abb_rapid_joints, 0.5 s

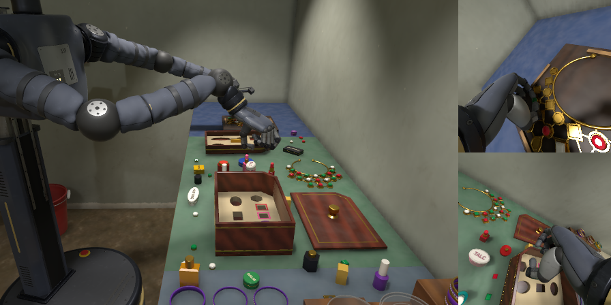R joints 67 2 -58 60 25 -75 48, 710 12 935, 5 1 -100, 100 0 5, 16, tips 17 25 106, 17 68 108, 6 44 74, -10 40 66, -21 39 60. L joints 55 62 -69 46 44 -61 84, 510 734 805, 1 5 -100, -9 -100 -5, 3, tips 18 -33 106, 18 -58 109, 6 -45 63, -10 -42 56, -22 -41 51. Torso joints 686. Base. Camera 803 -834 1290, -19 90 -39, 98 22 2
T_ROB_R: MoveAbsJ [67.1,2.0,-58.1,60.4,25.0,-75.1,48.1], vmax, fine, tool0;
T_ROB_R: g_MoveTo 15.5;
T_ROB_R: Set_thumb [17.0,25.5,106.4];
T_ROB_R: Set_index [17.2,68.3,107.6];
T_ROB_R: Set_middle [6.4,43.6,73.9];
T_ROB_R: Set_ring [-9.6,40.1,66.4];
T_ROB_R: Set_little [-21.2,38.6,59.5];
T_ROB_L: MoveAbsJ [54.8,62.4,-68.9,45.9,44.0,-60.6,84.1], vmax, fine, tool0;
T_ROB_L: g_MoveTo 2.8;
T_ROB_L: Set_thumb [18.0,-33.2,106.3];
T_ROB_L: Set_index [18.3,-57.5,108.6];
T_ROB_L: Set_middle [6.4,-44.5,62.6];
T_ROB_L: Set_ring [-10.3,-41.9,56.4];
T_ROB_L: Set_little [-21.8,-41.3,51.2];
Set_torso [685.5];
Set_base [0.0,0.0,0.0];

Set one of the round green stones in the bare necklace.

T_ROB_R: g_MoveTo 15.7;
T_ROB_R: Set_thumb [16.9,25.3,106.4];
T_ROB_R: Set_index [17.3,67.9,107.4];
T_ROB_R: Set_middle [6.4,43.2,73.6];
T_ROB_R: Set_ring [-9.6,40.1,66.5];
T_ROB_R: Set_little [-21.0,39.1,59.2];
T_ROB_L: MoveAbsJ [54.9,62.9,-68.8,47.0,44.0,-61.3,84.4], vmax, fine, tool0;
T_ROB_L: g_MoveTo 8.0;
T_ROB_L: Set_thumb [17.8,-29.2,107.5];
T_ROB_L: Set_index [17.3,-61.5,108.8];
T_ROB_L: Set_middle [6.4,-44.6,62.5];
T_ROB_L: Set_ring [-10.1,-41.7,56.3];
T_ROB_L: Set_little [-21.0,-40.4,51.9];
